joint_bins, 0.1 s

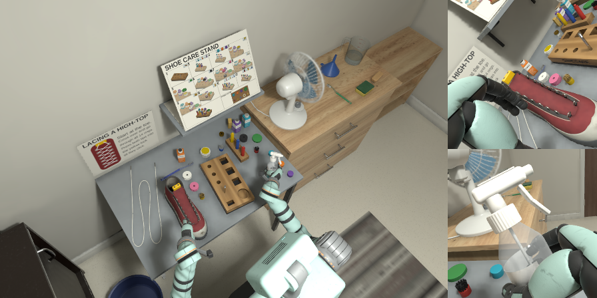R joints 17 13 3 117 -6 -103 148, 512 -406 134, 81 -18 -56, -22 -97 0, 16, tips 12 25 103, 17 59 104, 3 49 106. L joints 37 13 -13 135 72 -136 65, 444 90 214, 17 -9 -98, -87 45 -19, 56, tips 13 -7 105, 18 -74 106, 4 -76 105. Torso joints 232. Base. Camera 27 286 1505, 42 -35 -83, -61 -79 3

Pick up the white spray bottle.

123 133 129 137 141 131 121 2 128 128 128 128 128 128 128 128 128 127 127 129 128 130 127 131 176 128 138 127 128 124 127 128 125 128 128 128 128 128
